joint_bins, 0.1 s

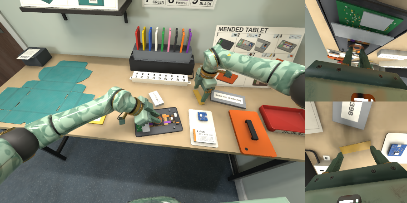R joints 83 36 -91 66 -125 91 90, 587 -280 36, 1 -1 -100, -100 -8 -1, 83. L joints 57 23 -72 94 -126 62 135, 458 -49 30, 5 -67 -74, 100 6 1, 22. Torso joints 306. Base. Head -4 52. Camera 152 -6 536, 62 -5 -78, -7 -100 0

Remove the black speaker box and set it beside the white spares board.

129 131 128 145 125 132 140 166 128 128 128 128 128 128 128 50 128 128 128 128 128 128
